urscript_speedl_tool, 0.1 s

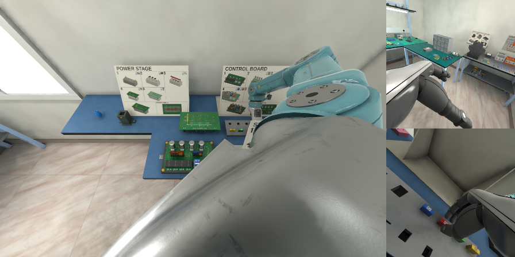R 336 619 415, 0 100 0, 1 0 -100, 15, tips 15 32 124, 21 62 125, 4 62 125. L -478 263 0, -60 64 47, 62 0 79, 96, tips 15 12 123, 21 -106 124, 4 -106 125. Base. Head -44 56. Camera 1448, 0 83 56, 100 0 0

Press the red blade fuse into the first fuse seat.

speedl(in_tool([0.000, 0.003, 0.041, 0.00, 0.00, 0.00]), a=5) # right
rq_move(214) # right
set_thumb([0.000, 0.000, 0.000]) # right
set_index([0.000, 0.000, 0.000]) # right
set_middle([0.000, 0.000, 0.000]) # right
speedl(in_tool([0.000, 0.000, 0.000, 0.00, 0.00, 0.00]), a=5) # left
rq_move(0) # left
set_thumb([0.000, 0.000, 0.000]) # left
set_index([0.000, 0.000, 0.000]) # left
set_middle([0.000, 0.000, 0.000]) # left
set_base([0.000, 0.000, 0.00])
set_head([0.00, 0.00])
